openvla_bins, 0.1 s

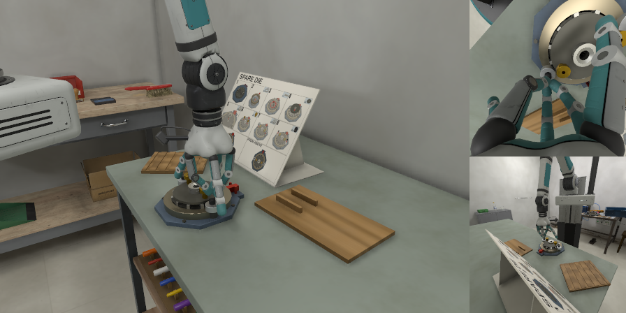R -52 70 772, 2 93 37, 84 -22 49, 0, tips 0 -5 146, 100 -33 139, 7 7 147, -6 6 148, -104 -34 137. Base. Camera 433, -3 -93 -37

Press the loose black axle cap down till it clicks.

128 128 128 128 128 128 1 128 128 128 128 128 128 128 128 128 128 128 128 127 127 127 128 128 128
